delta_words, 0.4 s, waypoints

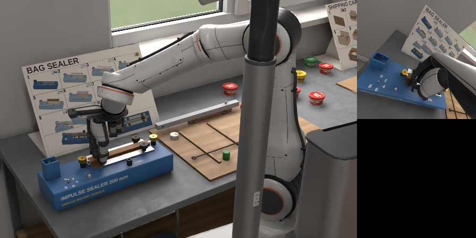R -212 784 1268, 0 100 -1, -37 1 93, 13, tips 22 50 176, 34 84 178, 8 84 177, -14 61 80, -31 60 72. Base. Camera 887, 0 47 88, 100 -1 0

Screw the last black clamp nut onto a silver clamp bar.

R left 2 away 1 cw 42 close 13t502514496i498491497m500495498r500500500l501500500 B500500500
